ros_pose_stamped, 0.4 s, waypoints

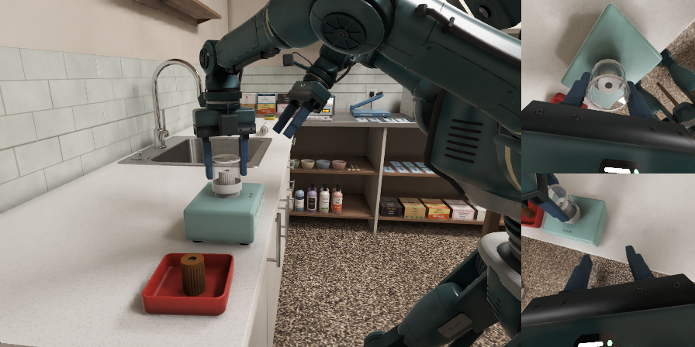R 442 -118 177, 53 29 -79, 48 -88 0, 56. L 536 40 120, -1 0 -100, -88 -48 1, 57. Camera 356 644 302, 17 -94 -29, -98 -18 -1
right_pose: {position: {x: 0.4425, y: -0.1182, z: 0.1772}, orientation: {x: -0.917, y: -0.237, z: -0.311, w: 0.078}}
right_gripper: {position: 0.0561}
left_pose: {position: {x: 0.5364, y: 0.0401, z: 0.1199}, orientation: {x: 0.860, y: -0.510, z: -0.004, w: 0.002}}
left_gripper: {position: 0.0567}

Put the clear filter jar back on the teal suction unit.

right_pose: {position: {x: 0.4424, y: -0.1181, z: 0.1772}, orientation: {x: -0.917, y: -0.237, z: -0.311, w: 0.078}}
left_pose: {position: {x: 0.5363, y: 0.0403, z: 0.1123}, orientation: {x: 0.861, y: -0.509, z: -0.003, w: 0.002}}
left_gripper: {position: 0.0470}
